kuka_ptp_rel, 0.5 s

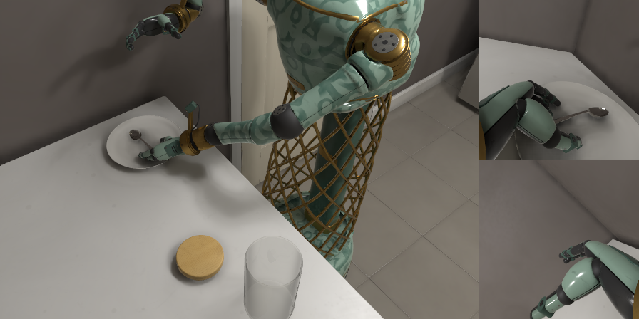R joints 143 10 -26 142 -54 99 101, 399 -163 328, 43 90 11, 90 -43 -5, 81, tips 13 -10 103, 18 89 104, 3 90 105. L joints 61 -10 64 53 -12 28 -3, 446 -177 18, 8 -83 -56, -99 -14 6, 38, tips 13 -4 105, 13 -74 105, 6 -37 62. Torso joints 659. Camera 734 596 825, -40 -55 -73, -81 59 0

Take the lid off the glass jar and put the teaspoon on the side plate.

R: PTP_REL {A1 0.07, A2 -0.07, A3 0.05, A4 0.06, A5 0.07, A6 -0.04, A7 0.00}
L: PTP_REL {A1 7.40, A2 7.59, A3 1.27, A4 16.93, A5 7.59, A6 6.55, A7 -5.68}
